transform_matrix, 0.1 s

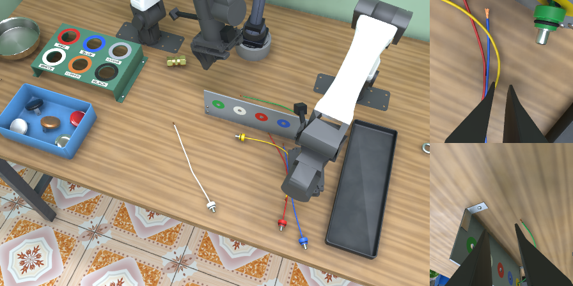R 175 -70 102, 15 27 -95, -97 25 -8, 30. L 347 218 39, -9 -5 -99, -26 96 -3, 16. Camera 831 192 911, -47 -18 -87, -34 94 -1
right matrix: -0.217 -0.965 0.146 0.175 -0.929 0.250 0.273 -0.070 -0.300 -0.076 -0.951 0.102; gripper: 0.030
left matrix: -0.960 -0.264 -0.092 0.347 -0.260 0.964 -0.053 0.218 0.102 -0.027 -0.994 0.039; gripper: 0.016

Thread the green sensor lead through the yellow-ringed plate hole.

right matrix: -0.215 -0.966 0.145 0.175 -0.930 0.248 0.272 -0.070 -0.299 -0.076 -0.951 0.102
left matrix: -0.961 -0.261 -0.095 0.347 -0.257 0.965 -0.053 0.215 0.105 -0.027 -0.994 0.036
